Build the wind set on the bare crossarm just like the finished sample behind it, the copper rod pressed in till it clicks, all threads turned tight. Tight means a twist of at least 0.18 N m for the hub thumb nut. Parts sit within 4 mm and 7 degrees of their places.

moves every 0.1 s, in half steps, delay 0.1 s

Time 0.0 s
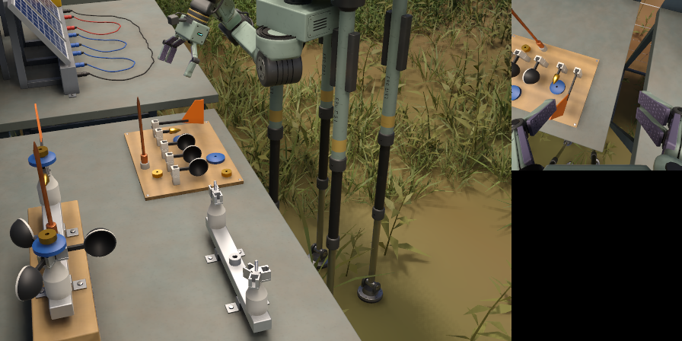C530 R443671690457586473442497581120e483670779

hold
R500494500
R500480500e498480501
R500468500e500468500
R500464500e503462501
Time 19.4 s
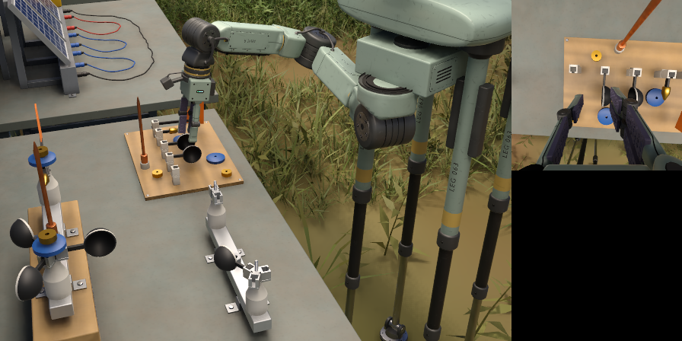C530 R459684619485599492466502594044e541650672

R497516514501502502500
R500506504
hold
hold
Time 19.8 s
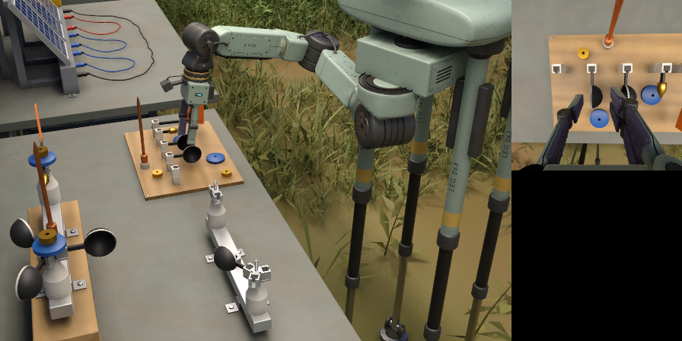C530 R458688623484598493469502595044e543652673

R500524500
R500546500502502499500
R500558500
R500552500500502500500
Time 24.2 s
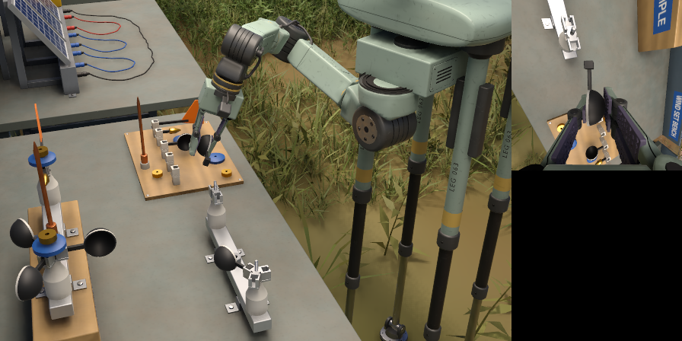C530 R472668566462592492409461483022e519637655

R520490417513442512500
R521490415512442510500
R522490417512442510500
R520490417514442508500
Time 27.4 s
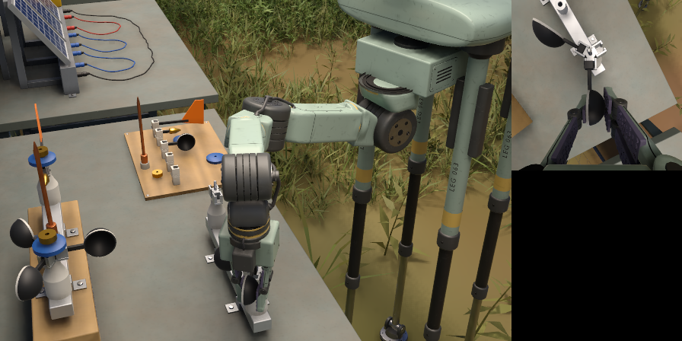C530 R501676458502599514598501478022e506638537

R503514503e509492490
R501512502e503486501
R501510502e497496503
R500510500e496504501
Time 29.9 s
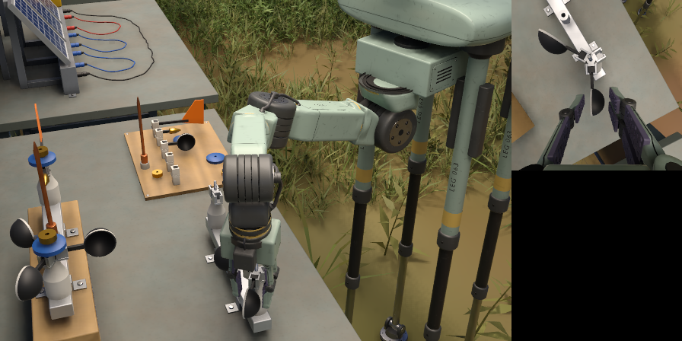C530 R501673460501598519597503477040e508636536

R476460584488534513500
R474476589482544515500
R476486582477550517504
R478492577475552518500
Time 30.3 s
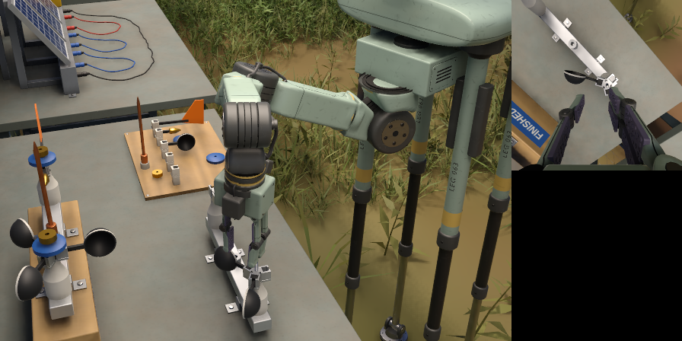C530 R496665476494599509587509453040e499628555

R478494577473552514500
R478496577473554513500
R478496577474554510500e485512611
R479498574473552508500e487524606
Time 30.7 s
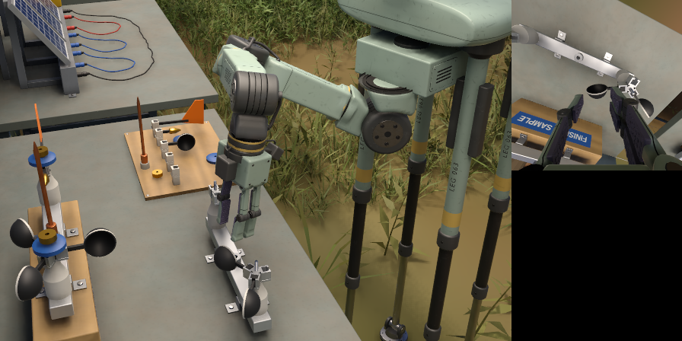C530 R492664493483598493562506422044e494624582

R476500578472554506500e497520608
R477498580474554504500
R478498581474554504500
R478502581475554501500
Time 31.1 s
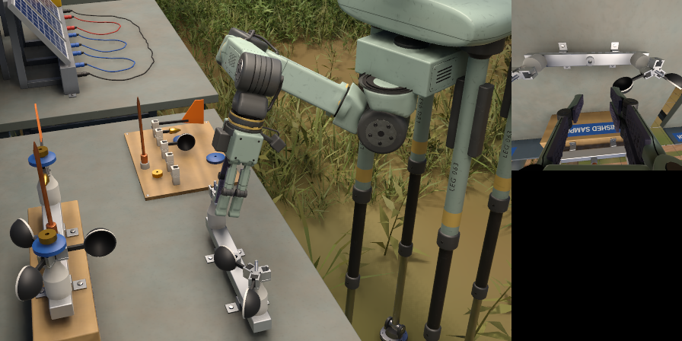C530 R487663509473595482527489404044e493628605

R476504584477554500500
R476504584478556498500
R475502587480558497500
R476504588481558495500
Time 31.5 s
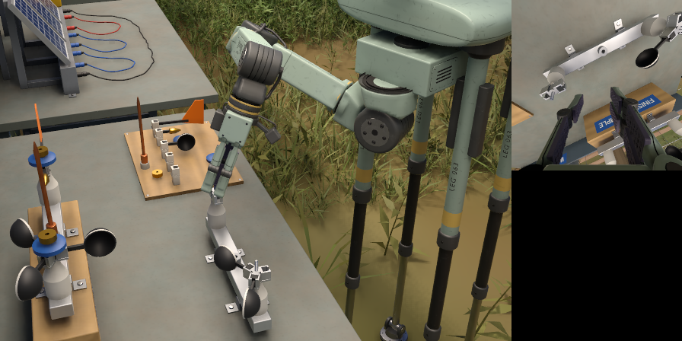C530 R482664527464591478487472405044e499630626

R477504586483556494500
R476506588483558494500
R476506588485558495500
R477508590485558495500
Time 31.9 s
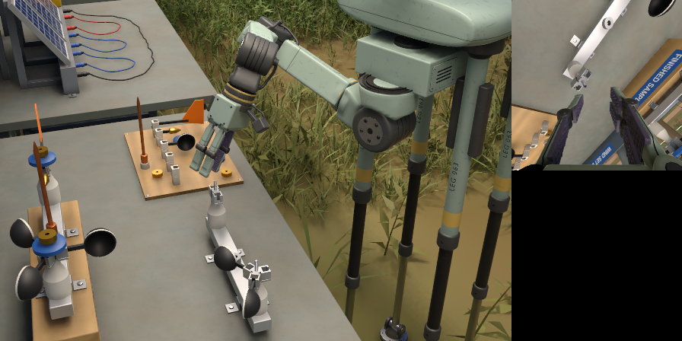C530 R477665546459589482449461423044e508633642

R476508588486558492500
R476510588486558492500
R476510588487556494500
R476510588485558495500
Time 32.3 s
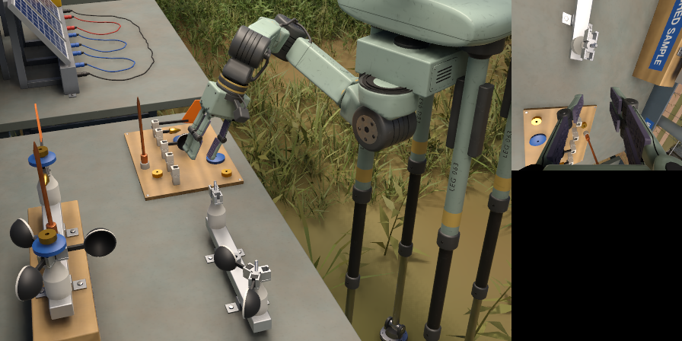C530 R472667565457590490421457456044e519636654

R476510588483558496500e556502541
R478512588483558496500e559496537
R478512588481556496500
R477512586480556497500
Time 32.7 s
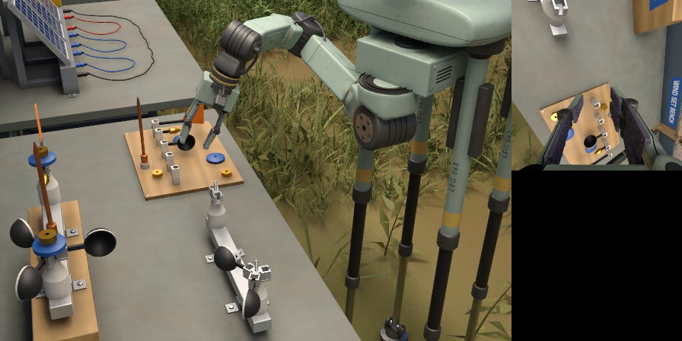C530 R467669584458590497409458498044e530637663

R477514586477556496500
R478514583476554499500
R478514583474554499500
R478516583470552499500
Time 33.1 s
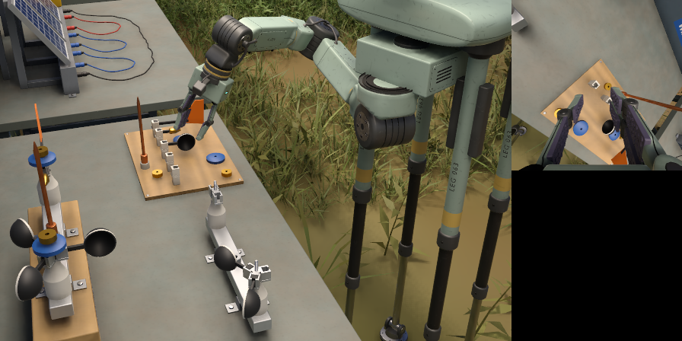C530 R462672602458591497417463541044e541642670

R478518581468550500500e538564526
R479520579468550500500e516600520
R479522579466550500500
R479524574466546500500e497628499
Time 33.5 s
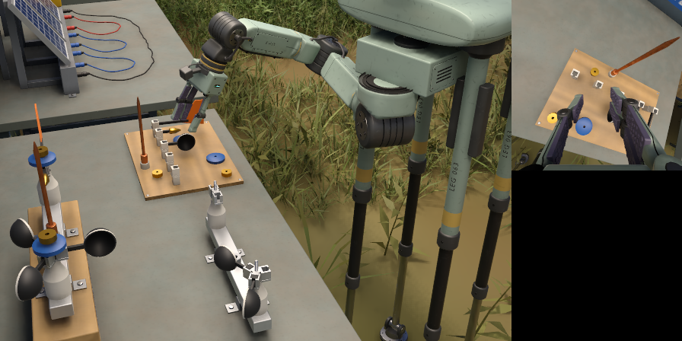C530 R458676619457590491439478576044e548656675

R480526576466546500500e489640487
R500500500500502500500
hold
R499500503500500500500
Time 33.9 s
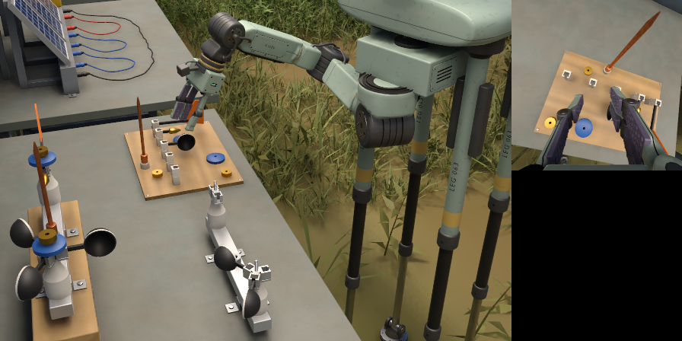C530 R457677622456589489445483582044e550662676

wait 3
R501498497 B500500499
R500498496502498499500 B500501498
R499500492 B500502496
R498500488500496500500 B500502495
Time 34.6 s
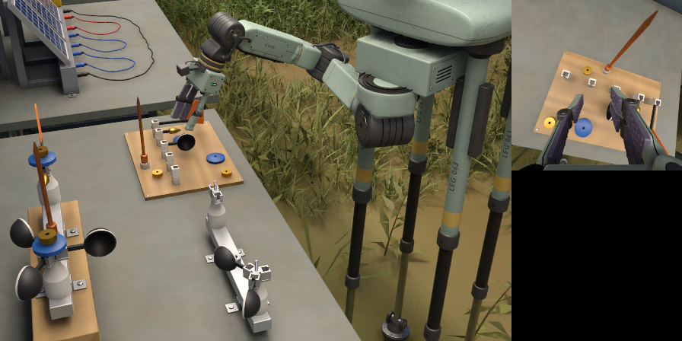C530 R457677622456589490445483582044e550662676

R498500488 B500502493
R495500487500496500500 B500503492
R496500484500496500500 B500504490
R495498481500496500500 B500504489
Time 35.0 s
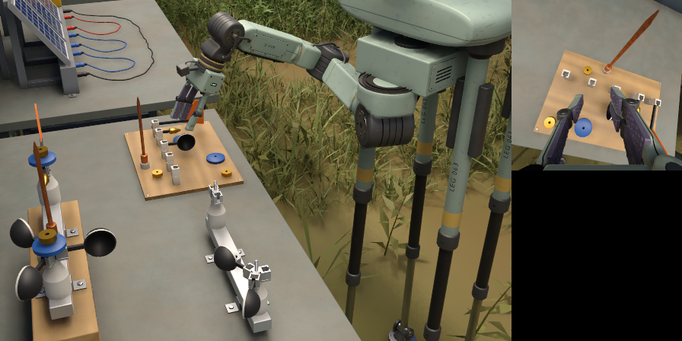C530 R457677622456589490445483582044e550662676

R494498479500494500500 B500505488
R494500479500494500500 B500505487
R495500476501494502500 B500506486
R494500472501494502500 B500506484
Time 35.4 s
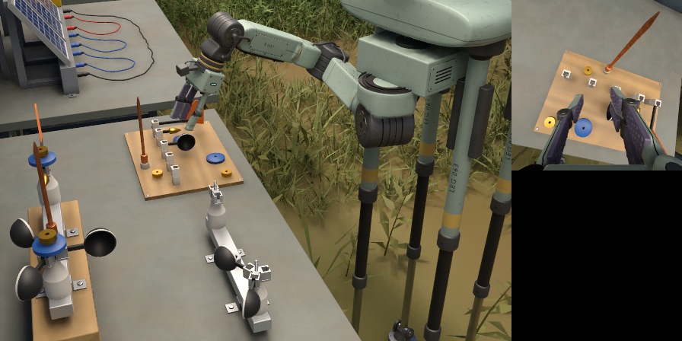C530 R457677622457589489444483581044e550661676

R491500471500494500500 B500507483
R491500471500492500500 B500507482
R492500469500492500500 B500507481
R493500466500492500500 B500508480
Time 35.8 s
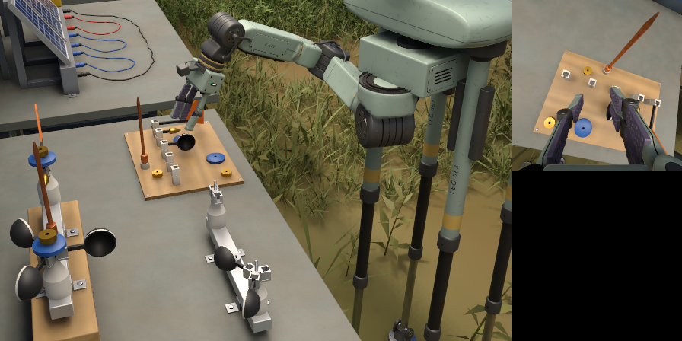C530 R457677622456589490445482581044e550660676

R492500467500492500500 B501508479
R491500465500492500500 B501508479
R490502463500492500500 B500508478
R489502461500490500500 B500509477
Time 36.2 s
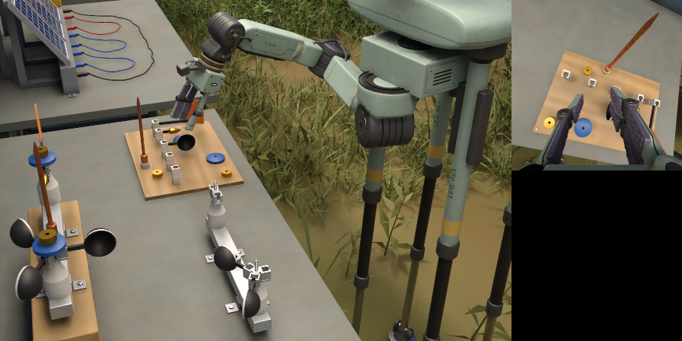C530 R457677622456589490445482581044e550659676

R491500460500490500500 B500510476
R489500461498490501500 B500510476
R489500459498490501500 B500510476
R491498459500490500500 B500509475
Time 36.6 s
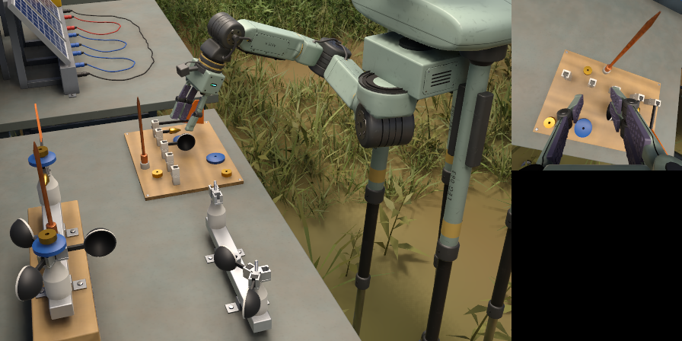C530 R457677622456589490445482581044e551659676

R490500457500490500500 B500509475
R490500457500490500500 B500510474
R491500459500490500500 B501510474
R490500457500490500500 B501510474
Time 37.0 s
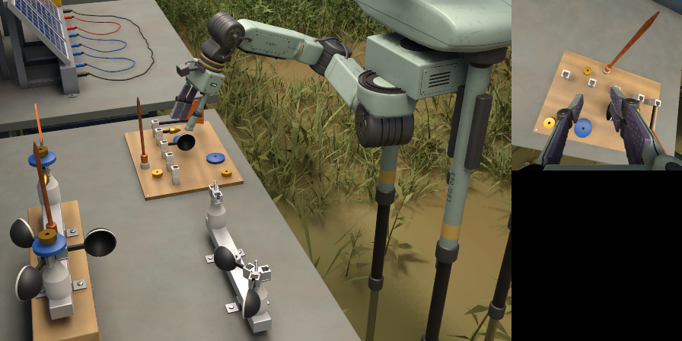C530 R457677622456589490445482581044e551658676

R488500457500490500500 B500510475
R488500457500490500500 B500510474
R491498460500490500500 B500510475
R489500461498490501500 B500510475
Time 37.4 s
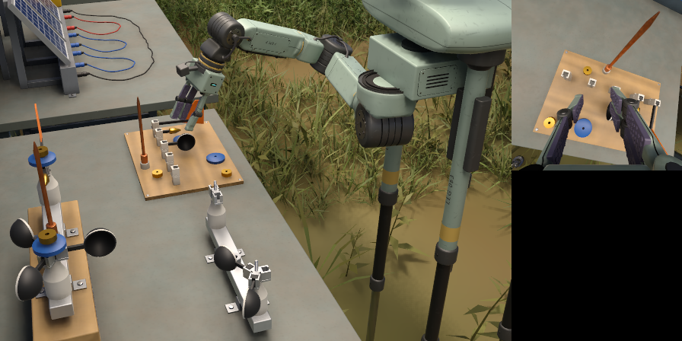C530 R457677622456589490445482581044e552656676

R489500459498490501500 B500510475
R491500459500490500500 B500509476
R489500461500490500500 B500509477
R490500463500490500500 B501509478
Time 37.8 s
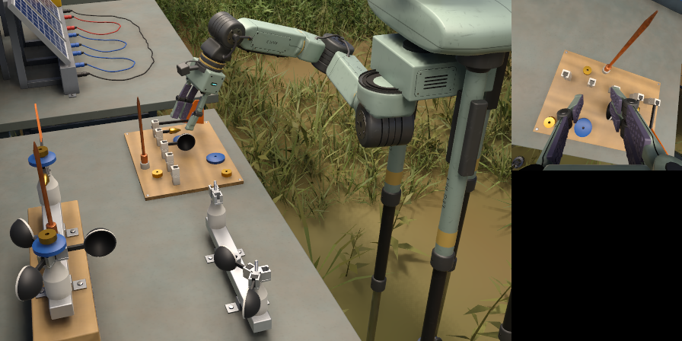C530 R457677622456589490445482582044e552656677

R490500463500490500500 B501509478
R491502465500492500500 B500508478
R492502467500492500500 B500508478
R492498469500492500500 B500508480
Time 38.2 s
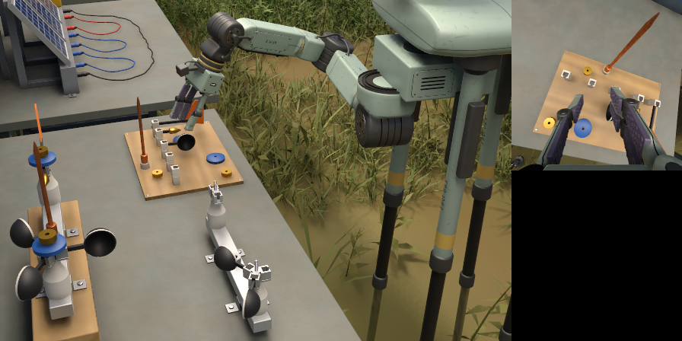C530 R456677622456589490445482581044e553655677

R492500467500492500500 B500507482
R492500469500492500500 B500507482
R494500472500494500500 B500507483
R493500475500494500500 B500506484
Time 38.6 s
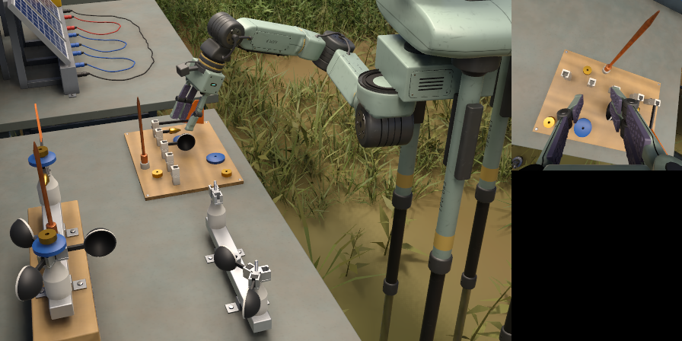C530 R457677622456589490445482581044e553654677

R493500477500494500500 B500506486
R495500481498494501500 B500505487
R495500481 B500505488
R495500482500496500500 B500504489
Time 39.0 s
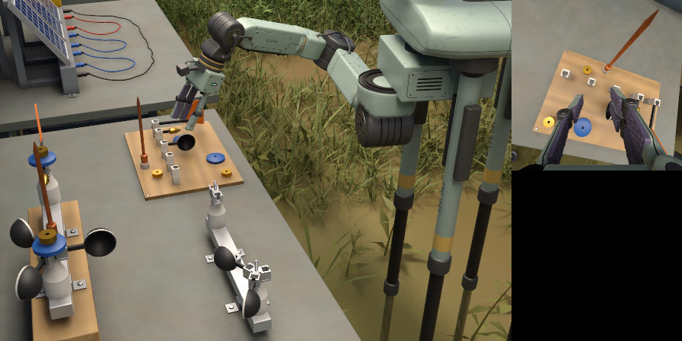C530 R457677623456589490445482581044e554654677

R496500484500496500500 B500504490
R497500486500496500500 B500503492
R496498489 B500502494
R497500493500498500500 B500502495
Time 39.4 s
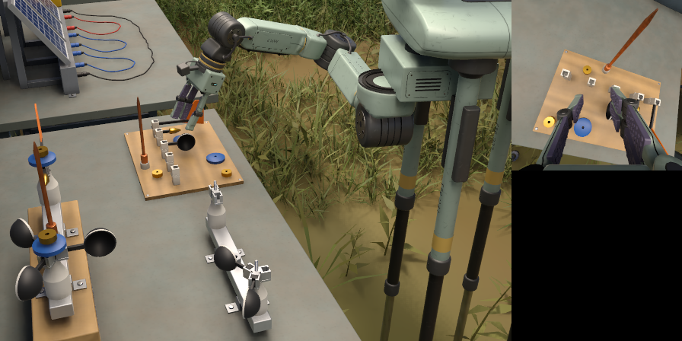C530 R457677623456589490445483582044e554653677

R499500496 B500502496
R500500496 B500501497
hold
hold
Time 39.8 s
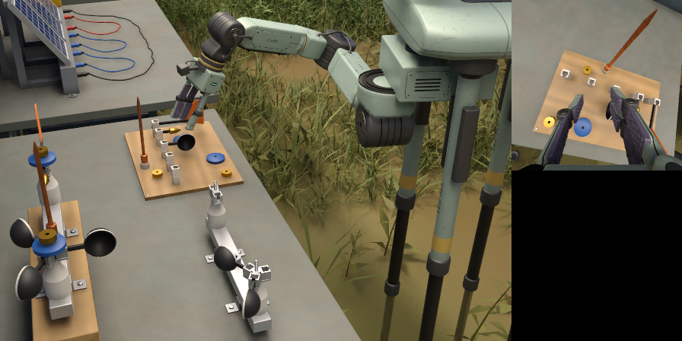C530 R457677623456589490445483582044e554653677

hold
hold
R497502514496504500500
R492504529494508500500
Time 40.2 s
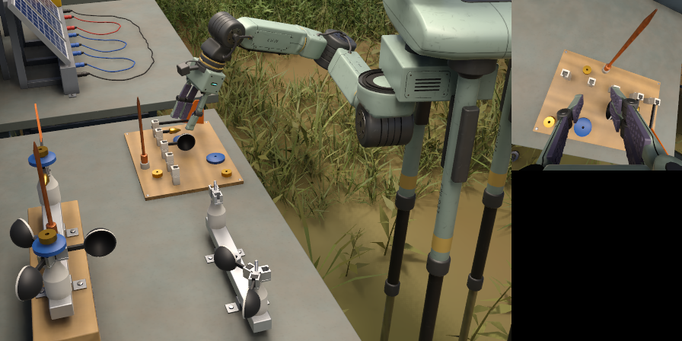C530 R457677623456589490445483582044e554653677

R488508541489514500500
R487512545487518501500
R486518548483522500500
R488524547483522500500
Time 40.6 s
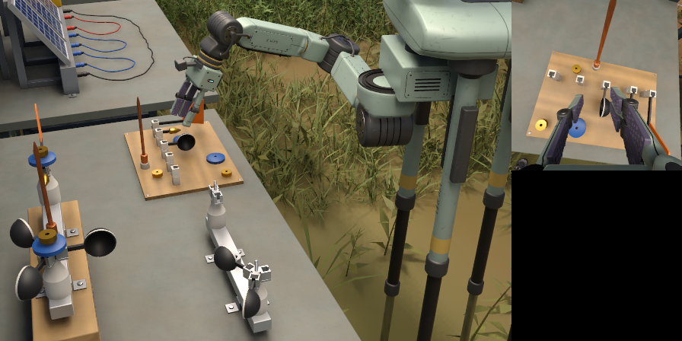C530 R454679632455588487455490588044e557656678

R491530538485520499500
R493530526487516501500
R495528515491512499500
R498526507493508498500
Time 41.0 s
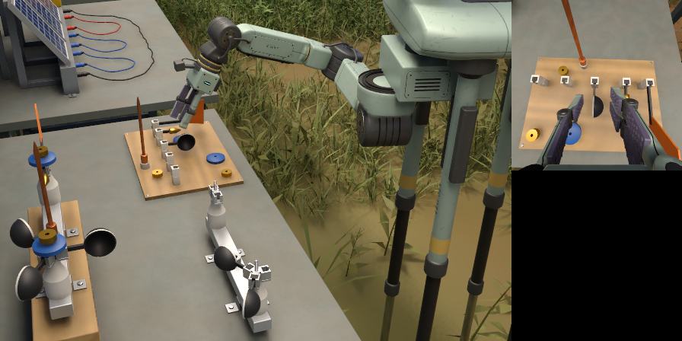C530 R452685639453587483467500594044e560663679

R499516503
hold
R500500500
hold
R500504500
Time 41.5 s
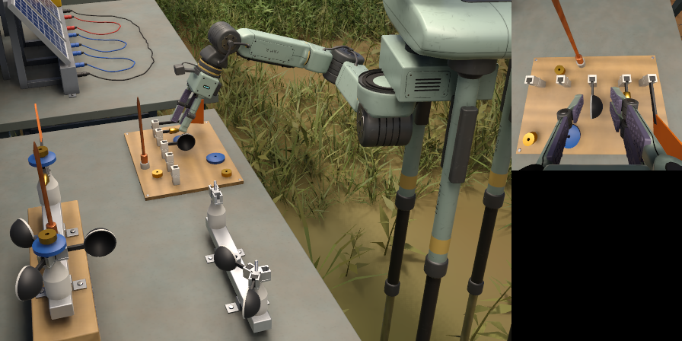C530 R452687639453587483469502595044e561665679

R500522500
R501544497
R501558497
R500556500501502502500
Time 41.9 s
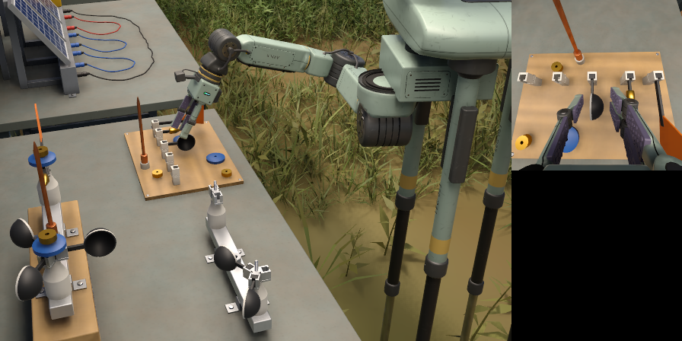C530 R452693639453587483469502595044e562668679

R501544502
R502530499
R500518500
R500510500
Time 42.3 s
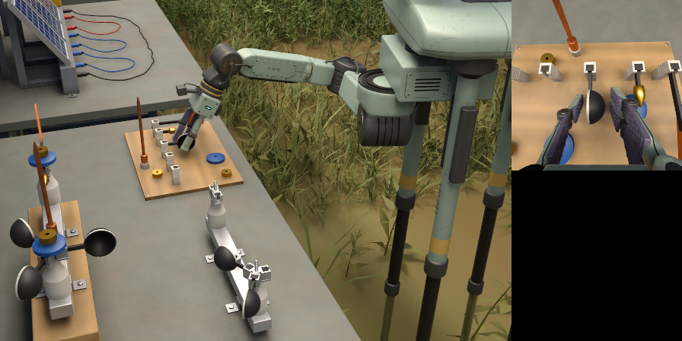C530 R452702639452586483470502595044e564673679

hold
hold
R500500500500500500475
hold
hold
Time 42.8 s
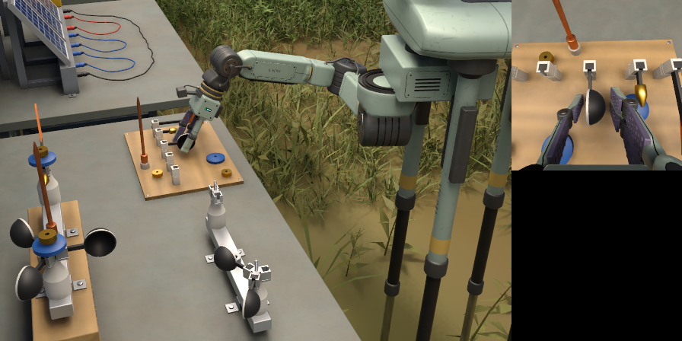C530 R452703639452586483470502595042e564674679

hold
hold
hold
hold
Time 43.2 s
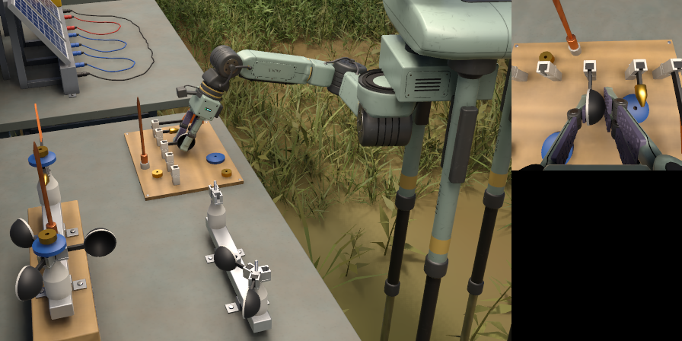C530 R452703639452586483470502595023e564674679

R500500500500500500496
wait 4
R500494500500500496500
R500486500502500493500
R500476500502500495500
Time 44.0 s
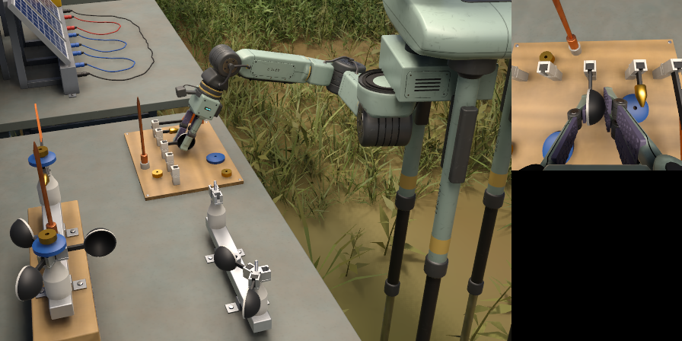C530 R452702639454587483470502595022e563673679

R500466500
R502452495
R505440485
R517438459502500499500
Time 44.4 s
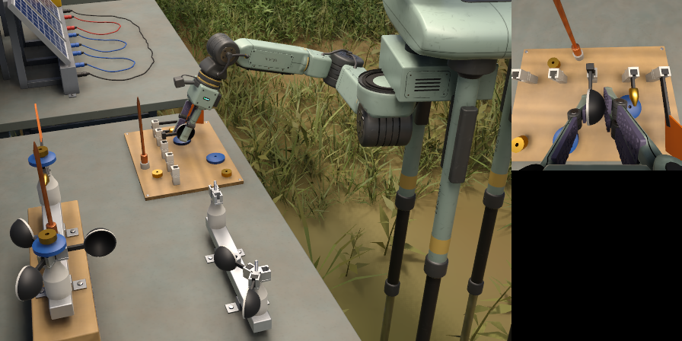C530 R453694639455588484470502595022e561668679

R530444433504500500500
R538452415509502501500
R541458405513504499500
R542466403512502498500
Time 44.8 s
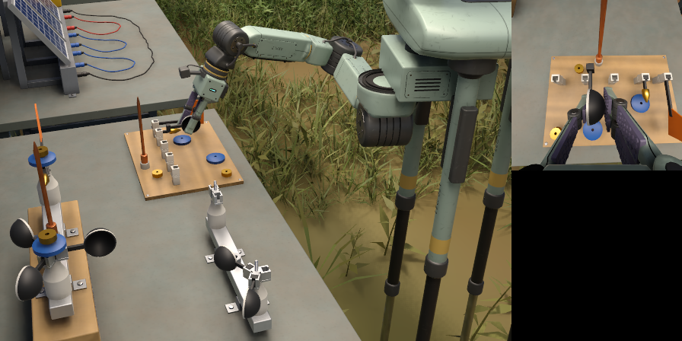C530 R459682624455589489471497596022e559658678

R541470401510502498500e457446482
R543472400508502499500
R543474400
R543478400501500497500
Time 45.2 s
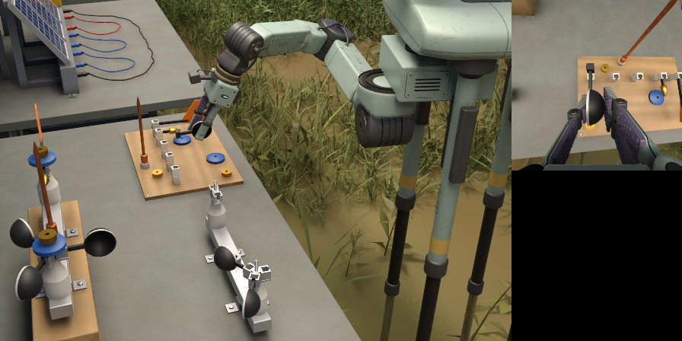C530 R468676603455589497473489596022e551645675

R545480399
R542480398495498498500
R542482398492496497500
R544482397490496495500
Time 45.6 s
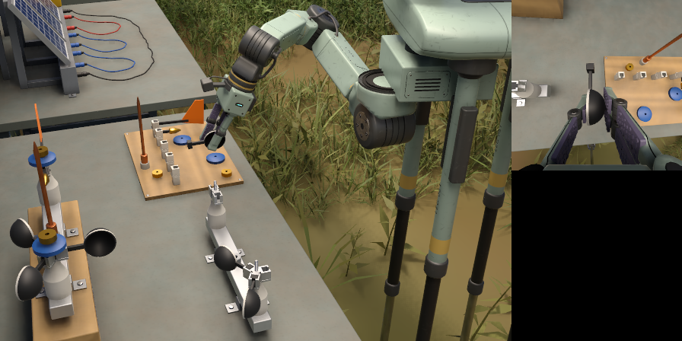C530 R477671582456590496472491596022e540634667

R544484397488496496500e432488456
R545484395485496495500e421502449
R542488398485496495500e425500445
R542488398485498495500e421504434
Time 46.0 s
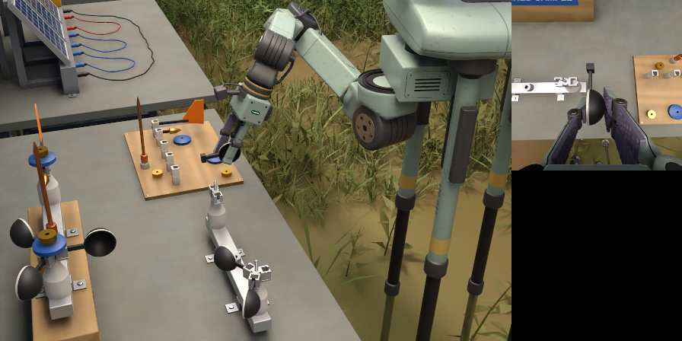C530 R487668560459590487470500595022e526630657

R545488395485498495500e425498426
R544490396488496496500e427496416
R545492395490496497500e429492405
R544494397e431494393
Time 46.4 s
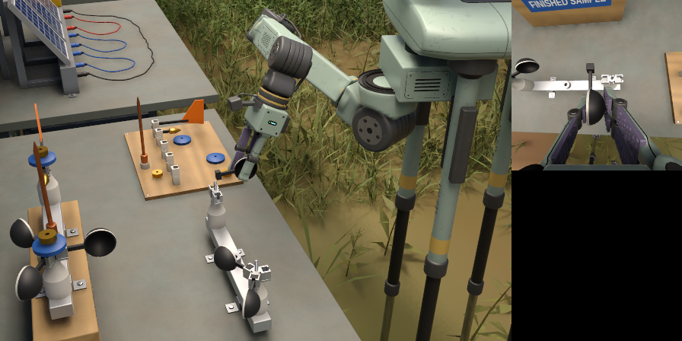C530 R496666538462590478468509594022e510628642

R544496397e438492378
R544498397e446498369
R544498397501500504500e463484364
R544502396505502507500e477480357
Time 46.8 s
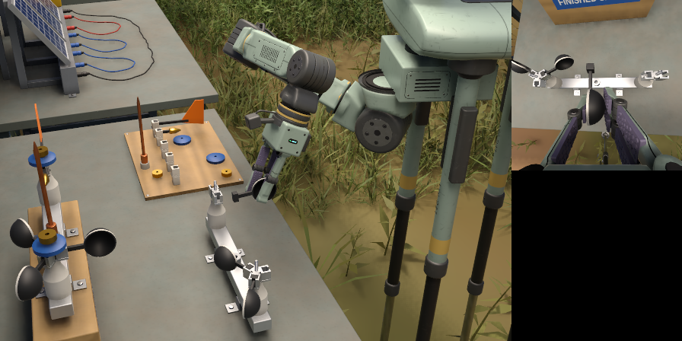C530 R506665516463590477468510594022e497627616

R544506397505502509500e489484354
R544512402505502509500e504482364
R541518405505502509500e510494370
R533530423504500505500e505522391
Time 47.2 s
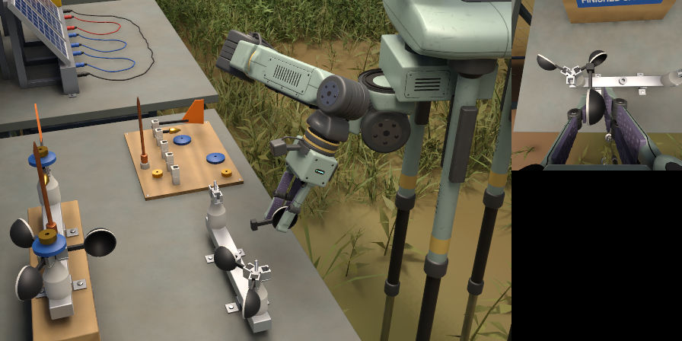C530 R515667495457589483470504595022e494622586

R525540443e500530423
R514544469500500500500e498522460
R506538489
R500524500
